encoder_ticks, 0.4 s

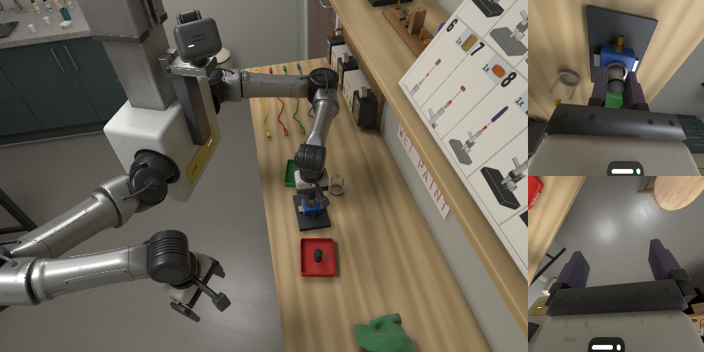R joints 39 116 -29 135 -67 76 41, 288 -429 240, 13 9 -99, -19 -98 -11, 94. L joints 85 20 -91 110 -95 89 22, 433 7 86, 0 0 -100, -93 -37 0, 26. Torso joints 369. Base. Camera 579 -699 978, -26 62 -74, 95 29 -9
2493,3363,1713,3585,1288,2910,2511,94,3020,2272,1010,3294,970,3062,2297,26,369,0,0,2048

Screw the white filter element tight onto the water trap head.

2493,3363,1714,3585,1288,2910,2511,94,3028,2273,1001,3293,976,3051,1719,0,369,0,0,2048
